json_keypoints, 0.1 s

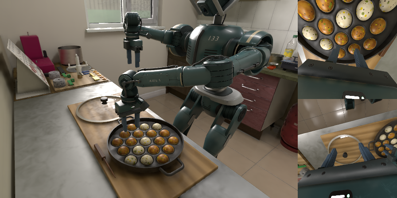R 375 -218 265, 0 0 -100, 0 100 0, 68. L 536 30 74, -1 -1 -100, 100 -7 -1, 44. Base. Camera 828 568 508, -52 -73 -45, -82 57 2
{"right": {"points": [375.0, -218.2, 384.6, 375.0, -262.4, 264.6, 375.0, -173.9, 264.7]}, "left": {"points": [537.4, 31.2, 194.2, 568.4, 28.1, 74.0, 504.2, 32.3, 74.5]}, "base": [0.0, 0.0, 0.000]}

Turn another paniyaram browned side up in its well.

{"right": {"points": [375.0, -217.6, 384.9, 375.0, -261.8, 264.9, 375.0, -173.3, 264.9]}, "left": {"points": [540.5, 58.8, 198.2, 572.0, 48.9, 78.5, 509.5, 63.7, 78.0]}}
